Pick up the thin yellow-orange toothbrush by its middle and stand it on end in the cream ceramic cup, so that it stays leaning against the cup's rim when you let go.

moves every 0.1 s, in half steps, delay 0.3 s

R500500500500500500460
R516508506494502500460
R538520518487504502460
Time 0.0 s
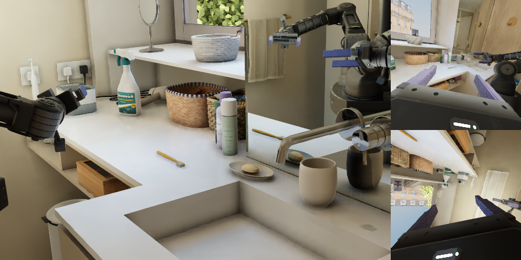C516 R409570570490507599410541488110e341534479 L316566634598507481480507402110e195542586

R561532529480506504500
R579544535473508503460
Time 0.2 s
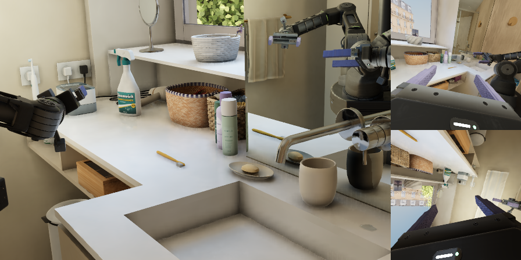C516 R410570570490507599410541488110e341534479 L316566634598507481480507402110e195542586

R588550537468508503463
R592550539466508504500
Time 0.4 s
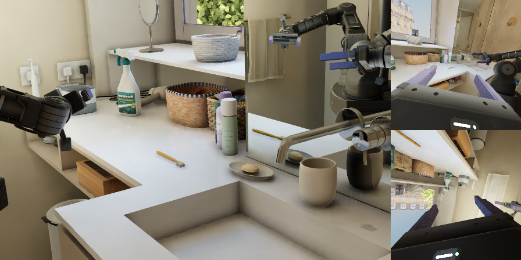C516 R415573572492513599409539487101e345532479 L316566634598507481480507402110e195542586

R595550539466508504500
R594552537466506504500e596462561
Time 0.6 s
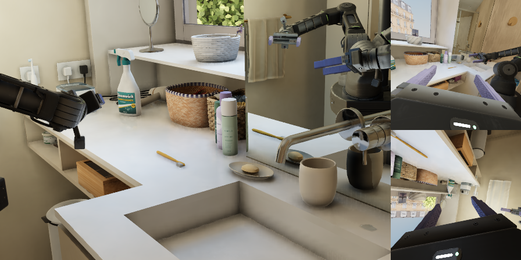C516 R424578576494524597408537485083e354528481 L316566634598507481480507402110e195542586

R593552534466504504500
R592552533466504507500
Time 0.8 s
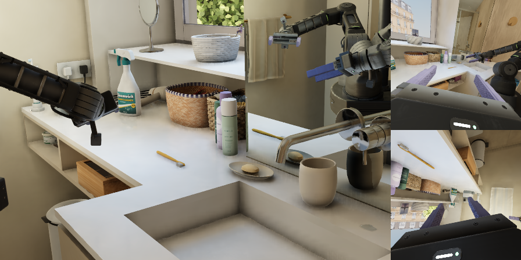C516 R434583580495536593407533482065e365523485 L316566634598507481480507402110e195542586

R583548531468502508500
R570540524470498505500
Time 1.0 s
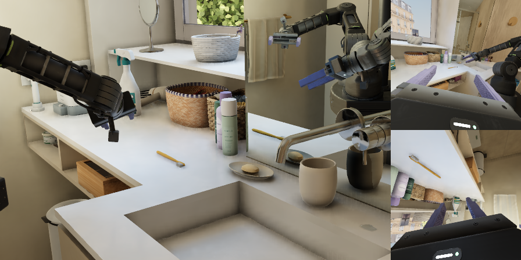C516 R445589584495548588406528480060e377518492 L316566634598507481480507402110e195542586

R563534520473498505500
R560534520475498507500e569536528
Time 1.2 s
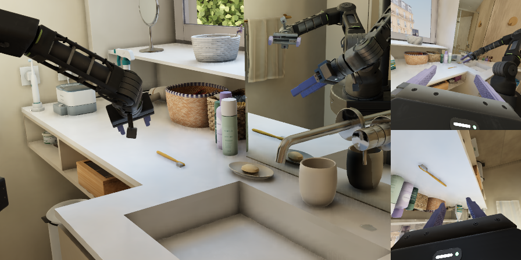C516 R455595588494558581405522477060e388515503 L316566634598507481480507402110e195542586

R559540522473494508500e580562508
R556548522474494511500e584574515
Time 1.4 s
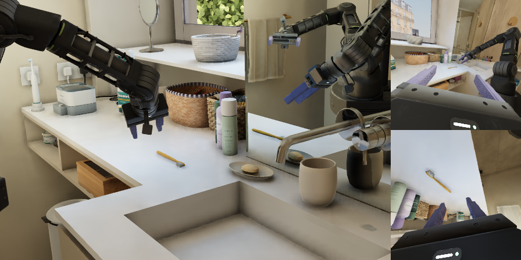C516 R462599591491566575405517473060e396514512 L316566634598507481480507402110e195542586

R541556527478496509500e570566527
R524558530483496506500
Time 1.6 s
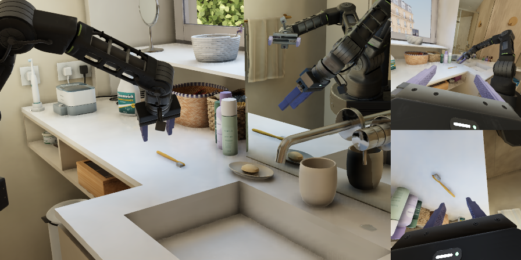C516 R468603593487572568405512470060e404518516 L316566634598507481480507402110e195542586

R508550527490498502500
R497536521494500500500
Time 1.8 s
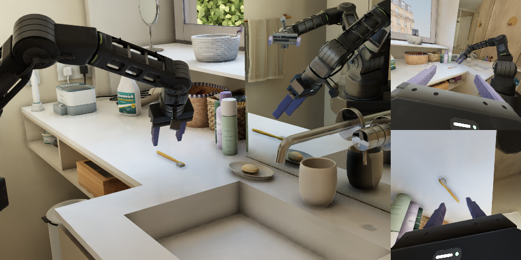C516 R474609596482578561406504466060e414526517 L316566634598507481480507402110e195542586

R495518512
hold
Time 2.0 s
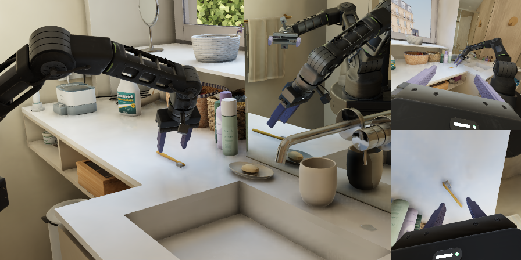C516 R477615600479580556406500465060e420533521 L316566635598507481480507402110e195542586

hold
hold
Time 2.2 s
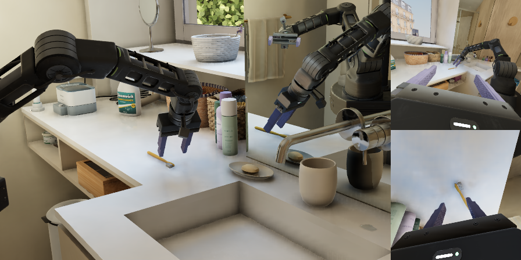C516 R476618602479581555406500465060e422535522 L316566635598507481480507402110e195542586

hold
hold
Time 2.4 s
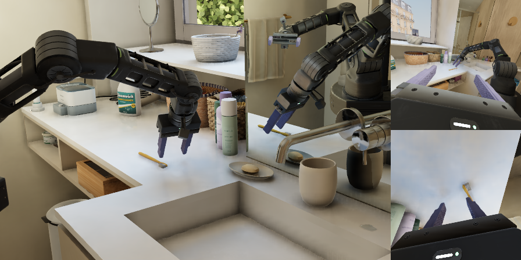C516 R476619602479581555406500465060e423536523 L316566634598507481480507402110e195542586

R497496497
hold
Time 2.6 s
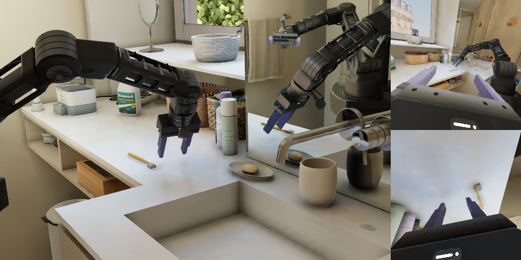C516 R476619602479581555406500465060e423535523 L316566634598507481480507402110e195542586

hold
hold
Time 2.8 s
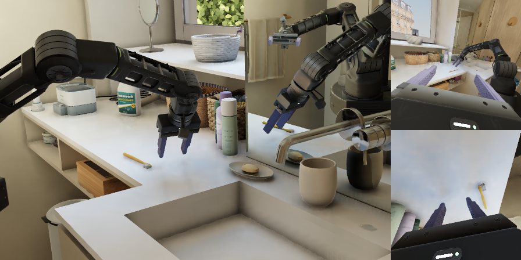C516 R476619602479581555406500465060e422535523 L316566634598507481480507402110e195542586

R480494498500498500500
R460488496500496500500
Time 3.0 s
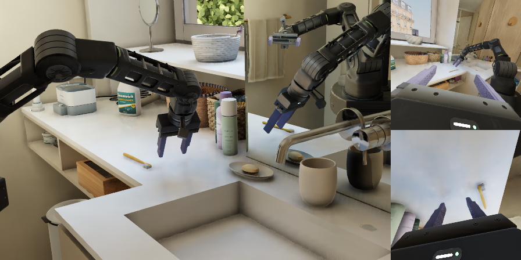C516 R476619602479581555406500465060e422535522 L316566634598507481480507402110e195542586

R443488494500496500500
R432490494500496500500
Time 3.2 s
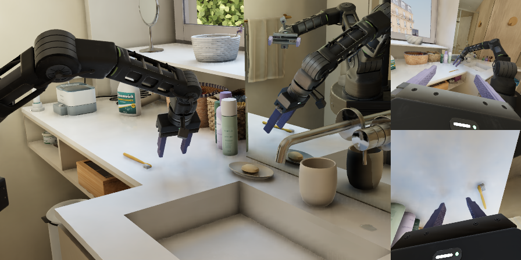C516 R475618602479581555406500465060e422535522 L316566634598507481480507402110e195542586

R429498494500494500500
R432506497501494501500
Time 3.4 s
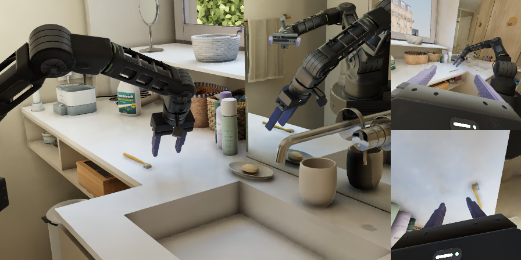C516 R470617601478581554407500463060e420532521 L316566634598507481480507402110e195542586

R448510501501496501500
R463508502500496500500
